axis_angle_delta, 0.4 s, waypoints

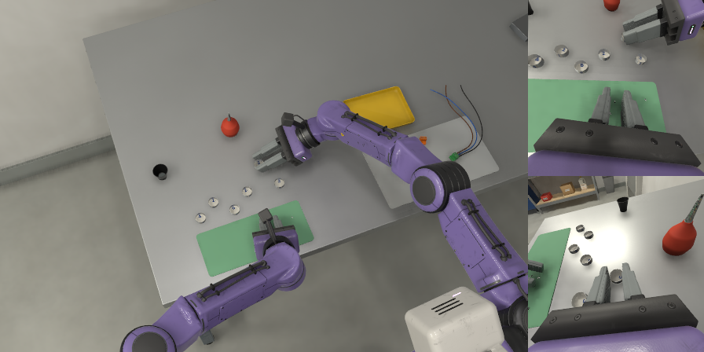R 693 -58 18, 17 85 -50, 98 -20 0, 24. L 539 4 20, 70 -23 -68, -31 -95 0, 22. Camera 103 255 1325, 38 -21 -90, -49 -87 -1

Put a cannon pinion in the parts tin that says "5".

right position: 0.0 0.0 -0.1; rotation: -0.94 0.33 -0.02 0.1; gripper: 2.1
left position: 0.0 0.0 0.0; gripper: 0.5
